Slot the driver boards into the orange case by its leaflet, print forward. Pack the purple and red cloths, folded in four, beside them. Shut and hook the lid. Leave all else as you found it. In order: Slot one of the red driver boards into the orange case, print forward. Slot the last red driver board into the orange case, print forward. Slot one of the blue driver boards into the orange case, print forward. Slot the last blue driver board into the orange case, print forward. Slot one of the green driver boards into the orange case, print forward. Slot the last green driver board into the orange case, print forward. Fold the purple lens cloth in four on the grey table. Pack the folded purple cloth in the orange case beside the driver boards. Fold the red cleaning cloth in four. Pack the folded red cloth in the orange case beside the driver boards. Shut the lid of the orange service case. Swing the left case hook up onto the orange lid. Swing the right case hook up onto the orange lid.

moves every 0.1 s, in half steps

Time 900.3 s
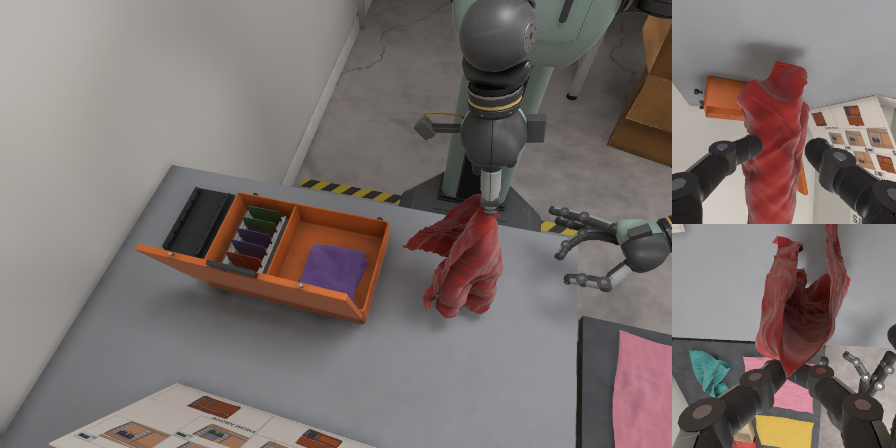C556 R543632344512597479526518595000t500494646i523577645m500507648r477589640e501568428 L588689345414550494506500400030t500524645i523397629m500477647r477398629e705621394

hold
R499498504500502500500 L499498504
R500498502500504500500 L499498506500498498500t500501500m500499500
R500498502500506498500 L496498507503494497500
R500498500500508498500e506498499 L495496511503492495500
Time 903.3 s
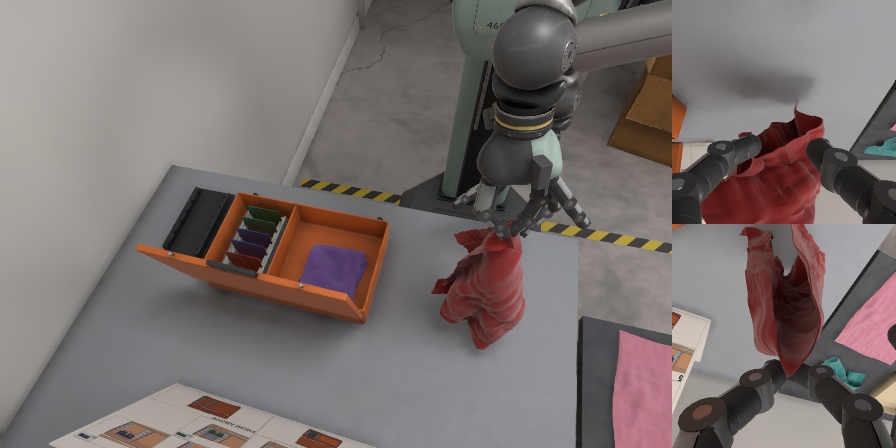C556 R546631332505596474598500520000t500494646i523577645m500508648r477589640e514569422 L565684366475576440591497458031t500525645i523397629m500476647r477398629e633585376

R501498496499522496500 L472490514488474506500e385456551
R501498494501522494500 L472490514489474504500e390464559
R502498492501524494500e523506491 L472490514489474504500e399470565
R504498493501522496500e523502497 L472490514490474506500e410478567
R505496495499520496500e519502496 L477490511490476506500e424484562
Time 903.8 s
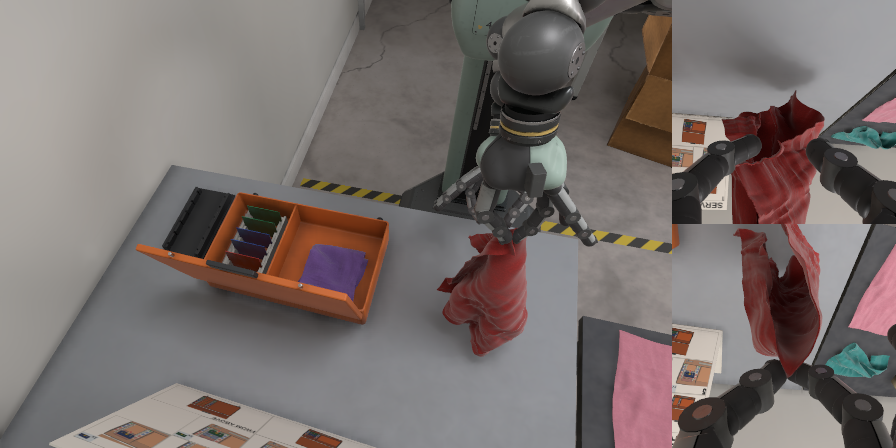C556 R546631330504596474600495498000t500494646i523577645m500508648r477589640e518569421 L557681369488569429598498482031t500525645i523397629m500476647r477398629e604575393

R505496497499518496500 L479490510491480504500e442496548
R502498499500516498500 L480492508493484503500
R502500499500514498500 L484494507495486503500
R503500497500510498500 L490494506496490501500e479518501
R502498499500506498500 L492496506496494501500e488522489
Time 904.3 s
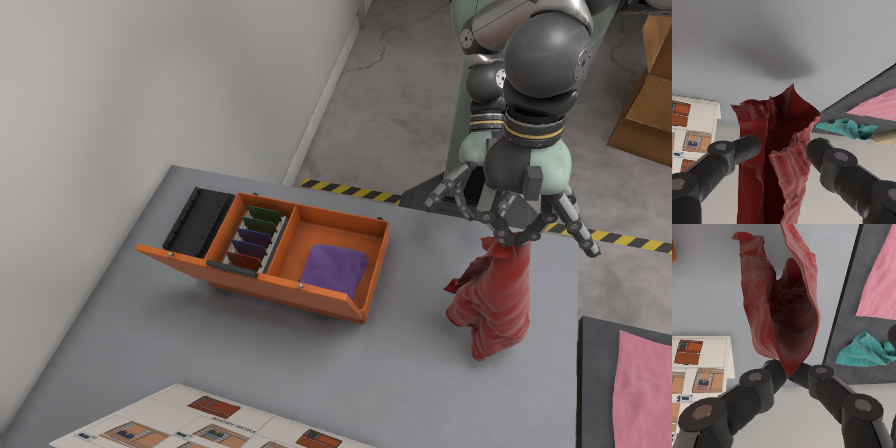C556 R547631329503596474599493486000t500494646i523577645m500508648r477589640e521570420 L553680370496565424600500495031t500525645i523397629m500476647r477398629e592576401

R501498502500504500500 L497498505498496501500e495518486
L500498502e500510490
hold
hold
hold
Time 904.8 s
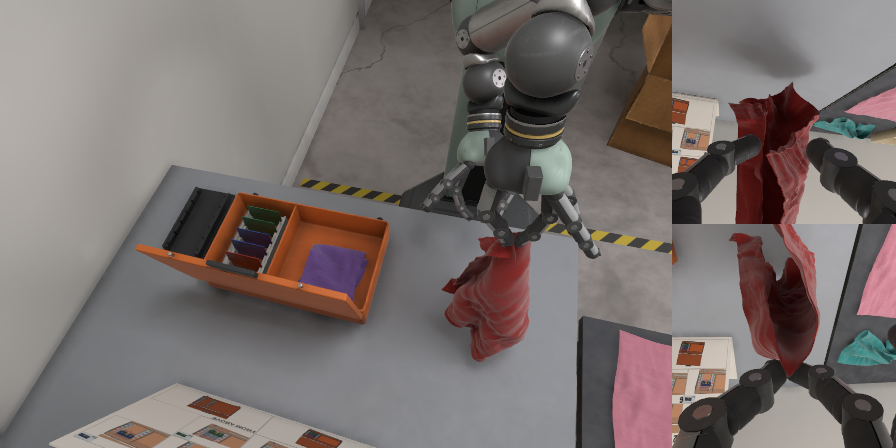C556 R547631329503596474599493484000t500494646i523577645m500508648r477589640e521570419 L553679370497564423600500496031t500525645i523397629m500476647r477398629e592578399

hold
R503498503
R504498501
R504498501 L504500501
R503500503
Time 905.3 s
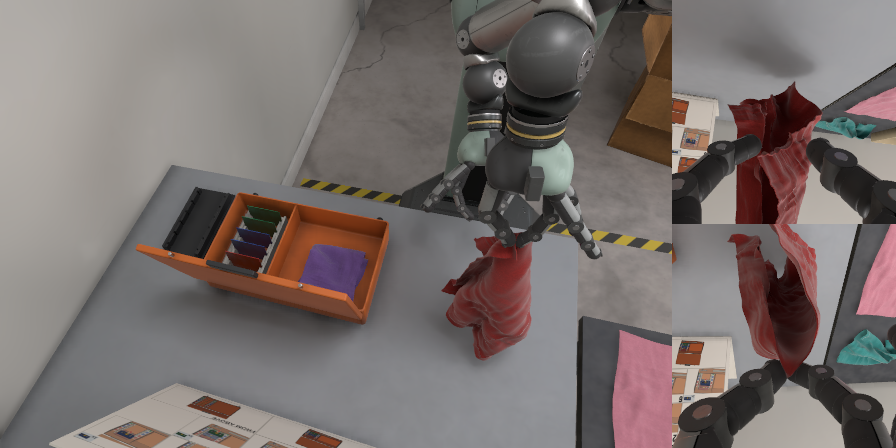C556 R547631328503596474599493484000t500494646i523577645m500508648r477589640e522570419 L553680370497564423600500496031t500525645i523397629m500476647r477398629e592578399

hold
L501498502
hold
hold
hold
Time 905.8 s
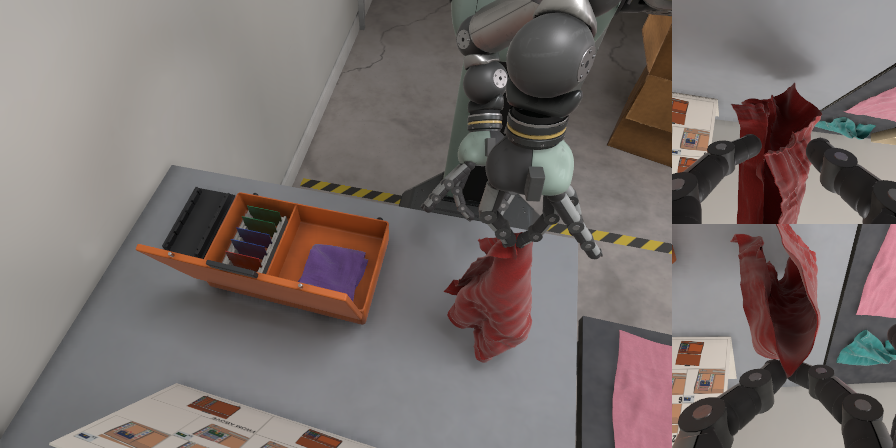C556 R547631329503596474599493484000t500494646i523577645m500508648r477589640e522570419 L553680370497564423600500496031t500525645i523397629m500476647r477398629e592578399

hold
hold
hold
hold
hold
